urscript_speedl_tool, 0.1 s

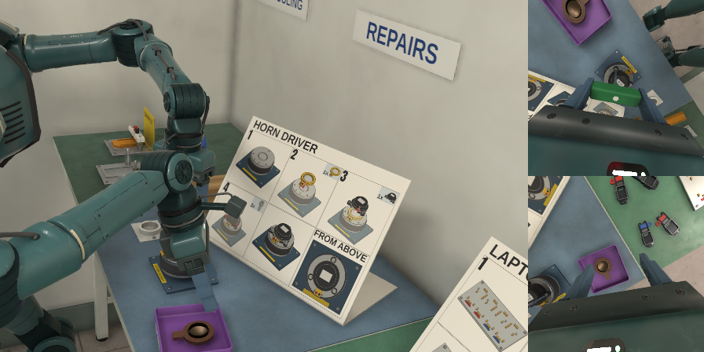R -38 559 768, 35 94 -1, 10 -4 -99, 80. L -111 531 979, 0 100 0, -86 0 52, 75. Base. Camera 707, 4 42 91, 100 -9 0

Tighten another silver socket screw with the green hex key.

speedl(in_tool([0.000, 0.000, 0.000, 0.00, 0.00, 0.00]), a=5) # right
rq_move(69) # right
speedl(in_tool([-0.004, -0.002, 0.000, 0.01, -0.01, 1.94]), a=5) # left
rq_move(103) # left
set_base([0.000, 0.000, 0.00])
